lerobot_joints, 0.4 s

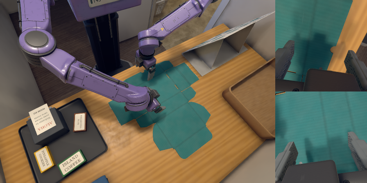R joints 84 19 75 66 -39 -61 -48, 580 19 77, -5 59 -81, 100 8 0, 94. L joints 92 28 71 112 -73 -86 28, 410 47 70, 5 1 -100, -99 -14 -5, 94. Torso joints 766. Base. Camera 748 -216 713, -35 25 -90, 46 89 7
{"right_j1.pos": 84.0, "right_j2.pos": 19.5, "right_j3.pos": 75.5, "right_j4.pos": 66.0, "right_j5.pos": -38.6, "right_j6.pos": -60.6, "right_j7.pos": -47.8, "right_grip.pos": 100, "left_j1.pos": 91.9, "left_j2.pos": 28.3, "left_j3.pos": 71.0, "left_j4.pos": 112.0, "left_j5.pos": -73.0, "left_j6.pos": -86.5, "left_j7.pos": 28.0, "left_grip.pos": 100, "t1.pos": 766.1, "forward.pos": 0.0, "left.pos": 0.0, "turn_left.pos": 0.0}

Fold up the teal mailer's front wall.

{"right_j1.pos": 82.6, "right_j2.pos": 18.7, "right_j3.pos": 75.3, "right_j4.pos": 64.6, "right_j5.pos": -38.8, "right_j6.pos": -59.9, "right_j7.pos": -49.1, "right_grip.pos": 100, "left_j1.pos": 90.8, "left_j2.pos": 28.0, "left_j3.pos": 70.4, "left_j4.pos": 111.2, "left_j5.pos": -74.5, "left_j6.pos": -85.5, "left_j7.pos": 27.6, "left_grip.pos": 100, "t1.pos": 766.0, "forward.pos": 0.1, "left.pos": 0.0, "turn_left.pos": 0.0}
